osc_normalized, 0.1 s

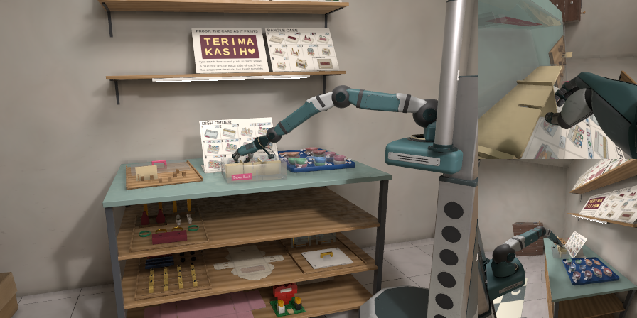R 829 336 71, 65 -21 -73, 44 89 12, 25, tips 15 26 124, 21 67 125, 4 67 125. Base. Camera -483 1448 466, 75 -63 -22, -65 -76 -3

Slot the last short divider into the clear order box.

[0.001, -0.006, 0.071, 0.000, 0.000, 0.000, 0.46, 0.000, 0.000, 0.000, 0.000, 0.000, 0.000, 0.000, 0.000, 0.000, 0.000, 0.000, 0.000]
